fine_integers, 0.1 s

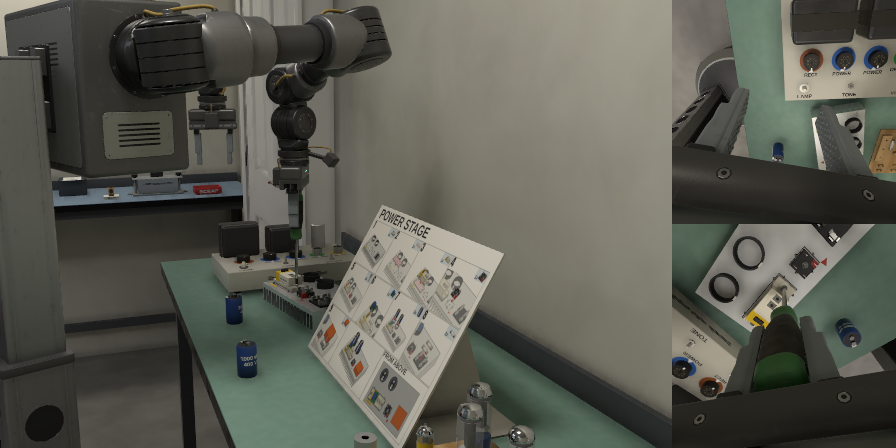R 458 -26 201, 0 0 -100, -72 -70 0, 29. L 437 271 311, 0 0 -100, 82 -57 0, 60. Base. Camera -441 -1248 490, 63 76 -19, 77 -64 -1
45763,-2620,20073,28910,-12227,-3,2886,43745,27112,31087,-27848,-14537,-31,6025,0,0,0

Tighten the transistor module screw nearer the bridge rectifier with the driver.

45786,-2704,19759,24540,-19643,101,35,43814,27126,31143,-27847,-14538,-33,6025,-12,0,-4
